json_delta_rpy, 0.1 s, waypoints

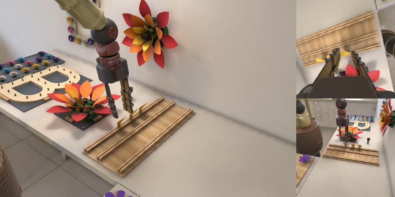R 562 -74 102, 13 -15 -98, -99 5 -13, 41. Base. Camera 53 -737 647, 59 62 -51, 74 -66 6

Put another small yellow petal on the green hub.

{"arm": {"position": {"x": 4.3, "y": -3.1, "z": -19.0}, "rotation": {"roll": 0.0, "pitch": 0.3, "yaw": 0.5}}, "base": {"forward": 0.4, "left": 0.5, "turn_left": 0.0}}
